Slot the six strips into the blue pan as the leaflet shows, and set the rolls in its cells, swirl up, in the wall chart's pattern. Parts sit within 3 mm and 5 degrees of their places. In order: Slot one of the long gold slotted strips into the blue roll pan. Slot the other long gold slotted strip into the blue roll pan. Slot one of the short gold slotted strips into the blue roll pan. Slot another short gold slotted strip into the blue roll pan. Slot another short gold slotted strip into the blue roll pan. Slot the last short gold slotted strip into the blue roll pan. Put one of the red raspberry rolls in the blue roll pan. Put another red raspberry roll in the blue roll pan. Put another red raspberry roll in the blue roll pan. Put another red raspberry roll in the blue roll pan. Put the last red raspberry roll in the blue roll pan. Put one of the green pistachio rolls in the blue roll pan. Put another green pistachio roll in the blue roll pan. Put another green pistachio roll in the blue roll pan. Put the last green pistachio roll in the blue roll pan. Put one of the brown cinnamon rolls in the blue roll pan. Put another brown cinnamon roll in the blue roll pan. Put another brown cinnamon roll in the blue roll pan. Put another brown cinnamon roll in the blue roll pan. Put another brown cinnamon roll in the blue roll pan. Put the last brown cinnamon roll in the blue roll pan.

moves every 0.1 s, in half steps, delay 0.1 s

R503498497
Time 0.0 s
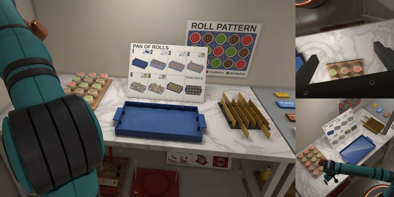C532 R390580415500600500400500506110

B500505500
B500518500
B501533500
B501541500
B501538500
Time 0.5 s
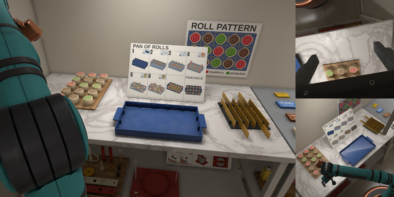C532 R381580415500600500400500506110

B500524500
hold
hold
R504496498
hold
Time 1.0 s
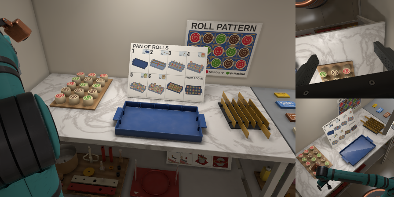C532 R374580416500600500400500506110

hold
hold
hold
R527518499500500500460
R554542501500500500460
R582562501500500500460
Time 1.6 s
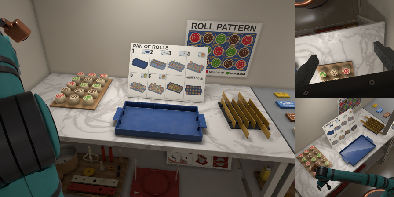C532 R374581416500600500400500506110

R597568502502500501460
R607570503502500501460
R613568505501500498460
R616562507501498498473
R616556510
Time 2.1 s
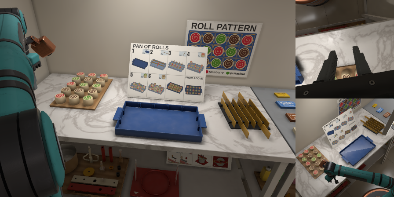C532 R395597417499600500400499506025

R620548511
R622542512
R625536515
R625530518
R627524519
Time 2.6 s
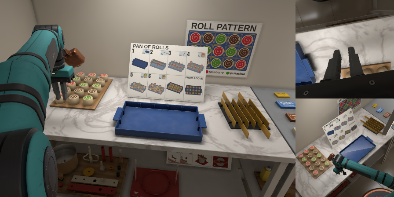C532 R422608421499600500400499505016

R628518520
R628512520
R630510522
R629508523501498498500
R629508523
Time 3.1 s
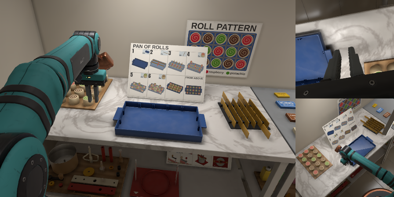C532 R451613426499600500400499505016

R629508523
R630510522
R630510522
R630508522
R629508523500498497500
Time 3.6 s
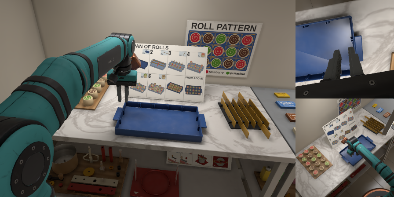C532 R480616432499600500400499504016

R629508523
R629508523
R629510523
R629508523
R629510523
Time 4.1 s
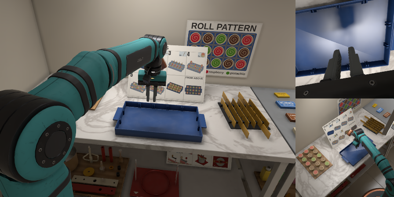C532 R509618438499600500400499503016

R629508523
R629508523500498497500
R629508523
R629510523
R629510523
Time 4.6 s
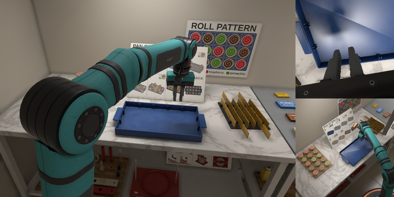C532 R538621444499600500400499503016

R626510523
R626508523
R626508523
R627508522501498498500
R626510521
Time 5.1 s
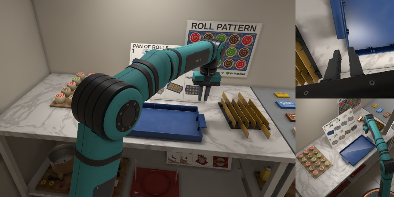C532 R568624450500600500400500503016

R626510521
R626512521
R621516522
R614526519
R587538514
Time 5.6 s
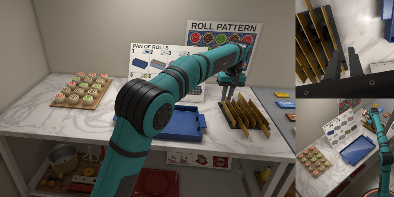C532 R597627456499600501400499502016

R556548507
R523534503498498499500
hold
hold
hold
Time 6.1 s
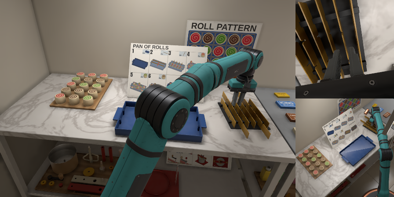C532 R610635459500600500400500501016

hold
R498498499
hold
R497496497
hold
R497494497
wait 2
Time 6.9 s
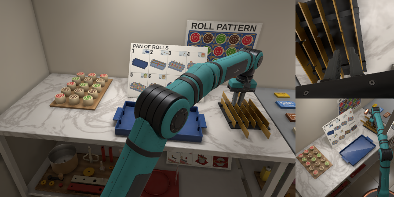C532 R609635459500600500400500501016

R497520500
R496542505
R496556505
R497550503
R497530497
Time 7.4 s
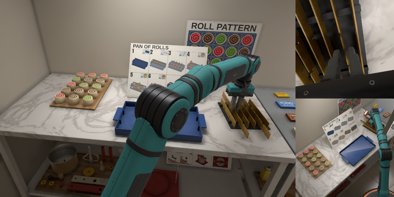C532 R609643460500600500400500501016

hold
hold
hold
hold
R498496499500500500484
hold
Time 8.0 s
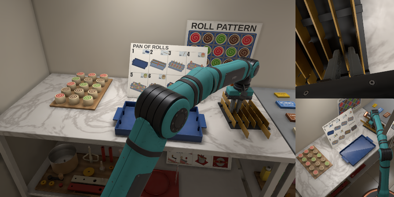C532 R609646460500600500400500501016

hold
R498490499
R497464497
R495434493
R486408476501496498500
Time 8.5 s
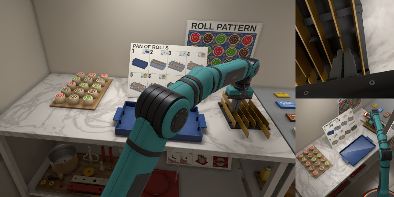C532 R609644460500600500400500501002

R473406454502492501500
R449432432502482501500
R430466424500472500500
R413490439500464500500
R405494461500460500500
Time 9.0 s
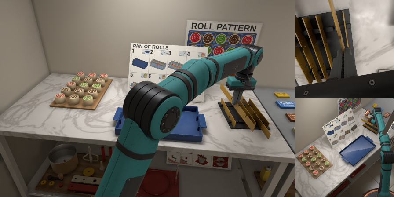C532 R602629449500600501400500491002

R403496482499458502500
R404496491499456502500
R405496499500456503500
R405496502502458501500
R405496505502458501500
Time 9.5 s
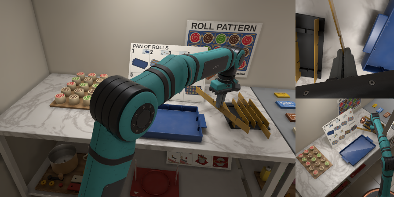C532 R581628444500600500409500458002

R405496505502456501500
R406496508502456501500
R406496510502456501500
R406496513500458503500
R406496513500458503500
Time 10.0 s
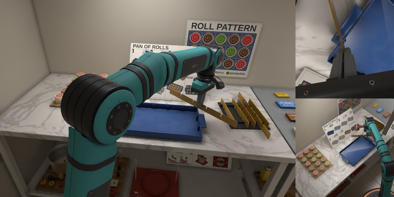C532 R559628445499600501429500429002

R407496512500458503500
R406496510502456501500
R406496510502456501500
R406498510502456501500
R407498512502458501500
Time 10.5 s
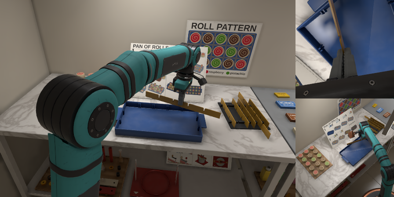C532 R538628448498600500458500409002

R410502511502460501500
R424518510502466501500
R442532507502474501500
R466534503502484501500
R483524502
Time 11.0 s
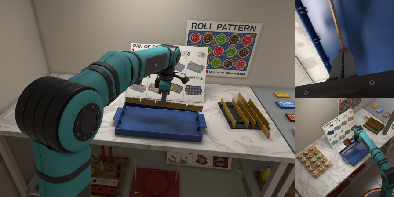C532 R520632450498600501486500401002

hold
R498502499
hold
hold
R497500497500500500506
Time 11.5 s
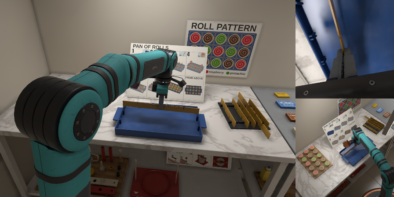C532 R518635451497600501489501401002

R497504497
R497506497
R498506499
R499508502
R500510500
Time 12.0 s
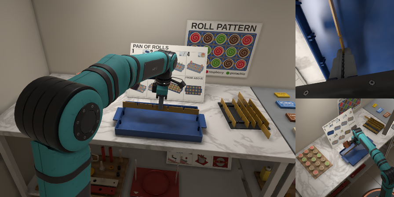C532 R518637451497600501489501401002

R498510499
R499506494
R498502493
R498500493
R498500493
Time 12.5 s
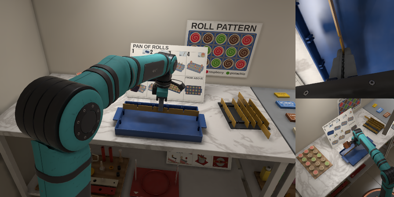C532 R518639450497600501490501401002

R498504496
R498506499
R497508500
R499508502
hold
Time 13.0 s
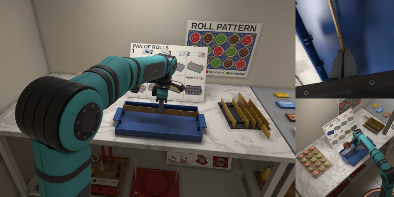C532 R518641450497600501490501401002

R500502503
R499502504
R497504503
R498506499500500497500
R498506496
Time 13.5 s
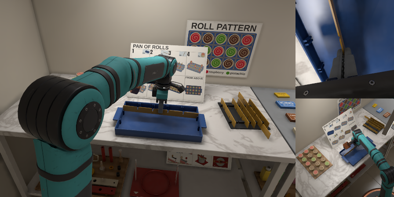C532 R518642451497600500489500401002

R498508496500500497500
R498510496500500497500
R497510497
R498510499500500497500
R498508499
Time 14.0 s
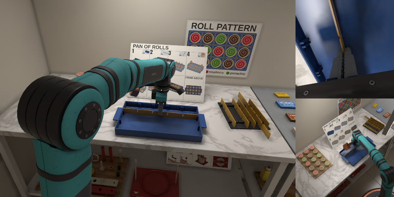C532 R518645450499600500489500401002

R498508499
hold
hold
R498500499500500500514
hold
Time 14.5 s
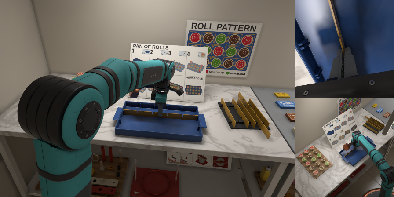C532 R518646451500600500489500401002

R498498499
R497490497
R497464497
R501436498500502500500
R521414499500508500500
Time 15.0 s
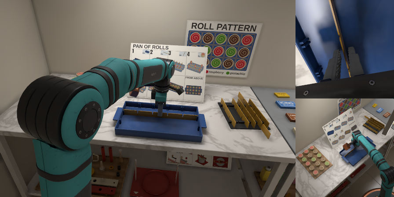C532 R518643451500600500489500401016

R546414501500516500500
R577440504500528500500
R600472505500538500500
R613494505500544500500
R616498505498544499500
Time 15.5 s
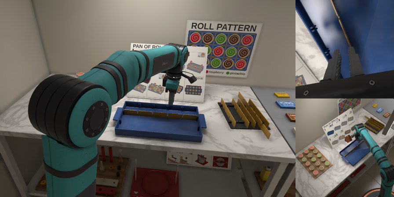C532 R533630452499600500471500404016

R616496505500544497500
R616498505500542497500
R616498505501542498500
R616498505500542500500
R617498506500544500500
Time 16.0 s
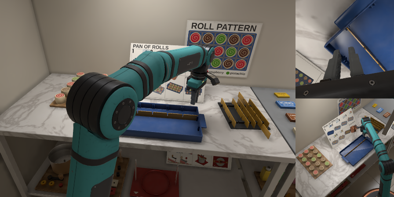C532 R559630454499600500440500420016

R617498506500544497500
R616498505500544497500
R614498503500542497500
R614498506501542498500
R616498505501542498500
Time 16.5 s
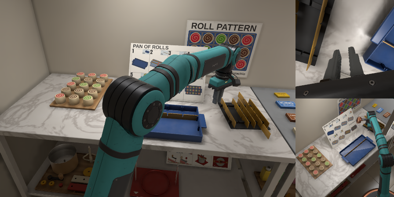C532 R586630456500600500416500446016

R616496505500544500500
R616496505498544499500
R616498505498544499500
R614500506500542497500
R610506505501540498500
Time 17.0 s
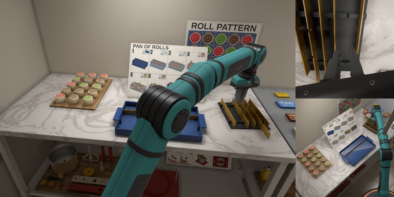C532 R613630458499600500402499478016

R600514505501538498500
R573532503500528500500
R543544502498516499500
R516534500
hold
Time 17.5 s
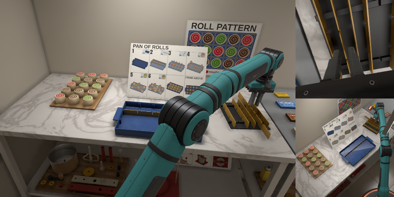C532 R631637460499600500400499501016

R498500496501500498500
hold
hold
R498514499
R498530499
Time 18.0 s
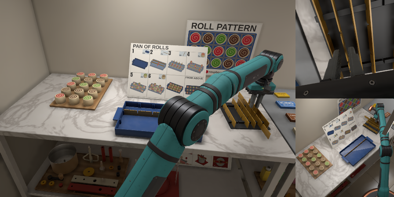C532 R632638459500600500400500501016

R498542499
R498536499
R498522499
hold
hold
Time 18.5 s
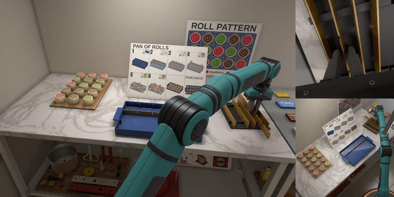C532 R632646460500600500400500501016

hold
hold
R498496499500500500484
hold
hold
R497490497
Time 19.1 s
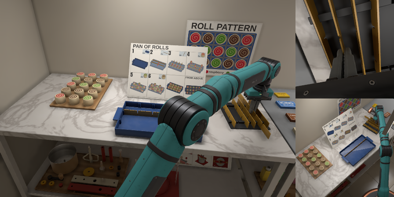C532 R632646460500600500400500501002

R497464497
R495434496
R480410489500494500500
R461406478500488500500
R427430469500476500500
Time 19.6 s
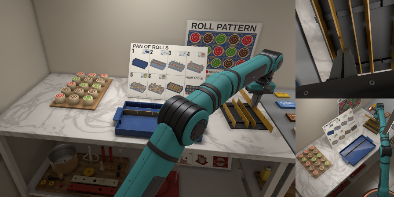C532 R630635459500600500400500499002

R401462463500466500500
R383488466500460500500
R381496469502458501500
R381496474500458503500
R381496474500458503500
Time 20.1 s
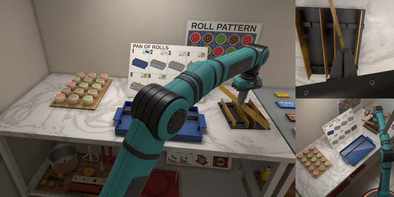C532 R607629451500600500404500471002

R381496477500458503500
R380494476502458501500
R381494477502458501500
R381494477502458501500
R381496477502458501500
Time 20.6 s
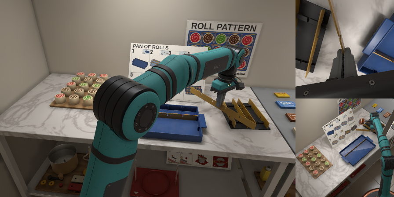C532 R581629445499600500420500441002

R381496477500458503500
R380496479499458502500
R381496477499458502500
R381496477502458501500
R380496476502458501500
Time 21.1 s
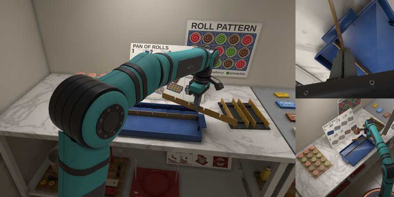C532 R554629440499600500444499417002

R381496477502458501500
R380496479500458503500
R383498479500458503500
R386502478500460503500
R406516482502468501500
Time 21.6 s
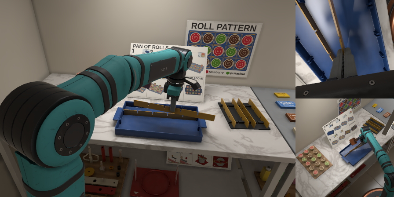C532 R527629435498600500475500403002

R432530488502476501500
R464532494
R484524497
hold
hold
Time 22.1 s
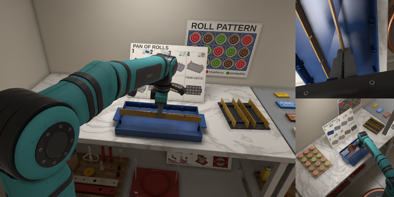C532 R516635433497600500489500401002

hold
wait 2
R498500499500498500506
R498504499
R497508500
R499510502
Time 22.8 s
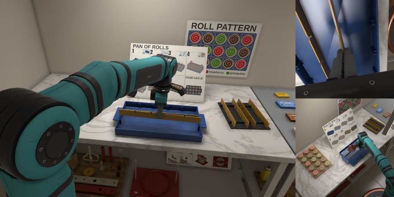C532 R516635433497600500490500401002

R499510502
R500510500
R498510499
R498506496
R499504494
